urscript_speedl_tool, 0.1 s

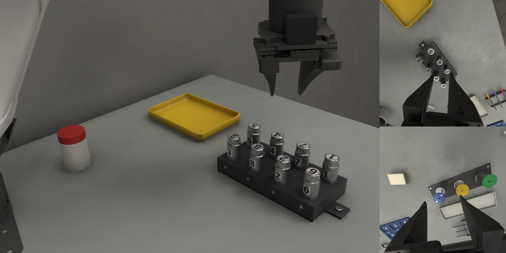R 312 201 54, -3 100 -6, -53 4 85, 75. L 120 196 473, 4 100 1, 100 -4 -8, 34. Camera 328, -2 47 88, 100 4 0

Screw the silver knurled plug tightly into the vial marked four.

speedl(in_tool([0.000, 0.000, 0.000, 0.00, 0.00, 0.00]), a=5) # right
rq_move(0) # right
speedl(in_tool([-0.001, -0.008, -0.003, 0.03, -0.01, 0.00]), a=5) # left
rq_move(140) # left
